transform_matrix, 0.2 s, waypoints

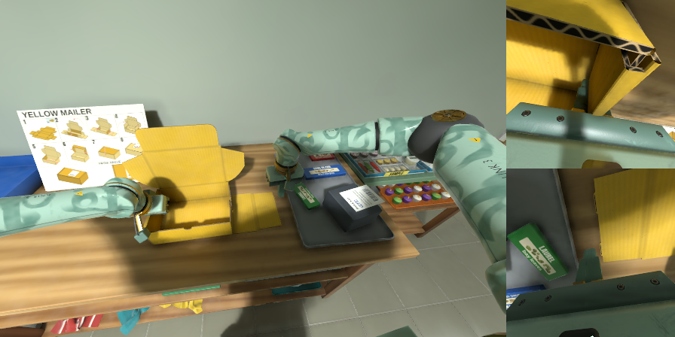R 531 -201 38, 0 0 -100, 1 100 0, 0. L 557 217 22, 43 -4 -90, 8 100 0, 9. Base. Head -13 42. Camera 173 -18 516, 72 -16 -68, -22 -98 0
right matrix: -1.000 0.011 -0.001 0.531 0.011 1.000 0.002 -0.201 0.001 0.002 -1.000 0.038; gripper: 0.000
left matrix: -0.901 0.077 0.426 0.557 0.068 0.997 -0.037 0.217 -0.428 -0.004 -0.904 0.022; gripper: 0.009
base: 0.000 0.000 0.000
head: -0.219 0.742

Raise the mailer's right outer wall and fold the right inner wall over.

right matrix: -1.000 0.015 0.001 0.532 0.015 1.000 0.000 -0.201 -0.001 0.000 -1.000 0.038
left matrix: -0.899 0.076 0.432 0.558 0.066 0.997 -0.038 0.217 -0.433 -0.006 -0.901 0.019; gripper: 0.000
